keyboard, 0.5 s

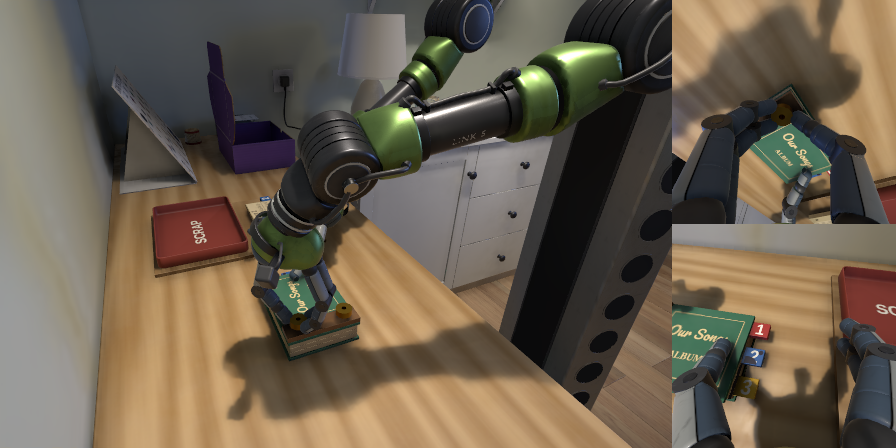R -98 371 589, -70 56 -45, -59 -9 80, 120, tips 0 -70 145, 12 68 147, -12 68 147. L -47 363 410, 8 100 -2, -96 8 27, 13, tips 0 15 144, 12 -16 146, -12 -13 145. Base. Camera 423, 1 47 88, 100 -2 0

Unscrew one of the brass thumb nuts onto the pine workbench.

R> x3 L> r1 e1 x13 thumb 0 6 3 index 0 -5 1 middle 0 -4 2
